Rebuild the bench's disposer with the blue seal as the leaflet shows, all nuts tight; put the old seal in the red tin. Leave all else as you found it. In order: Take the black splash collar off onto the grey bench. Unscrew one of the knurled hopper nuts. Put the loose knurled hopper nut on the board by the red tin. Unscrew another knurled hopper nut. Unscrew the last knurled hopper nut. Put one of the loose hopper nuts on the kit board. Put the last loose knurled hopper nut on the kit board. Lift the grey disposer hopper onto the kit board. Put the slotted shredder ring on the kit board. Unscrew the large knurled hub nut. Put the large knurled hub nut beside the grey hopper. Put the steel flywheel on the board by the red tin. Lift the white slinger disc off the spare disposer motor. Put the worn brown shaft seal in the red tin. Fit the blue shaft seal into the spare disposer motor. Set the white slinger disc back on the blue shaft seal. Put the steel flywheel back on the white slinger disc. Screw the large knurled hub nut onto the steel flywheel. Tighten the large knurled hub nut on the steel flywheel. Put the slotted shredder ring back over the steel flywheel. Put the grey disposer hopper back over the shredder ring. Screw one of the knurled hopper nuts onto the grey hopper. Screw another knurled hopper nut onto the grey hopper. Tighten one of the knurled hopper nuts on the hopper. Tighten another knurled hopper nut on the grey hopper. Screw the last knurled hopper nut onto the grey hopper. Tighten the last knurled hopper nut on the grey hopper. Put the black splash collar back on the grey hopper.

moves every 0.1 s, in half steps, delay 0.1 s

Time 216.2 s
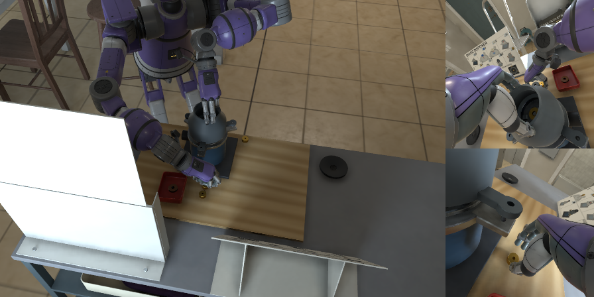C549 R491770449503599514598500480035t515522625i524572625m506572625r490540566e411714492 L493724485501600500479501598081t515500624i524404625m506403625r490457556e550672553

L500520500e500506498
L500510500e500500500
Le500500500
L500500500
R500502500
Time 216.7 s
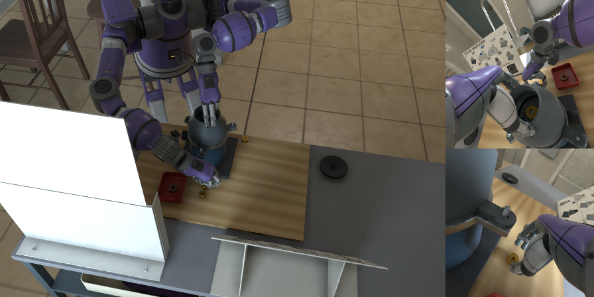C549 R491770449503599514598500480035t515522625i524572625m506572625r490540566e411714492 L493727485501600500479501598081t515500624i524404625m506403625r490457556e550673552

hold
L500500500t500471499i499517501m501514499
Lt500490501i500506501m500505500
Lt500501500i500499500m500499500
Lt500501500i500498500m500499500
L500498500t500501500i500498500m500498500
L500490500t500501500i500498500m500498500
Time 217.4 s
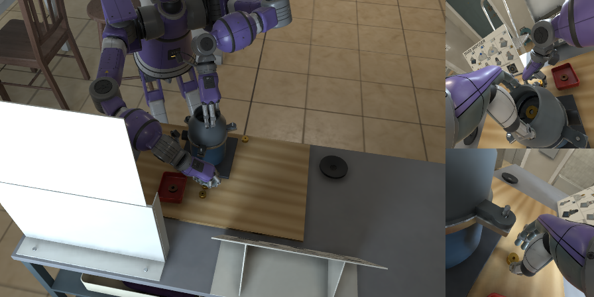C549 R491770448503599514598500480035t515522625i524572625m506572625r490540566e411714492 L493726485501600500479501598087t514503624i524402625m506401625r490457556e550673552

L500480500t500503500i500497500m500496500
L500470500i500499500m500498500
L500464500t500503500m500500501r500501503
L500476500m500501500r500501505
Li500499500r500501505
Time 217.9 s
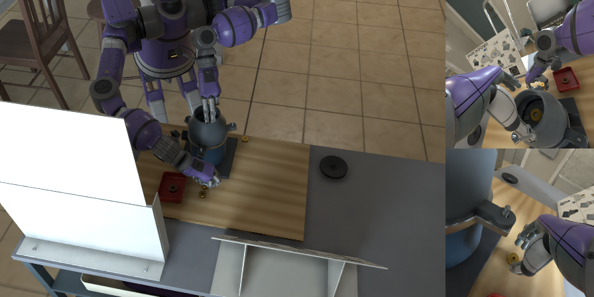C549 R491770448503599514598500480035t515522625i524572625m506572625r490540566e411714492 L493720485501600499479501598092t514507624i524400625m506400626r490458560e550670553

L500500500r500501505
Lr500501504
L506500503t501497500i500503500m500502500r500502504
L528500514499500504500t501491500i500509500m500508500r500501503e525500524
L553500526499500508500t500488500i500512500m500512500e549506548
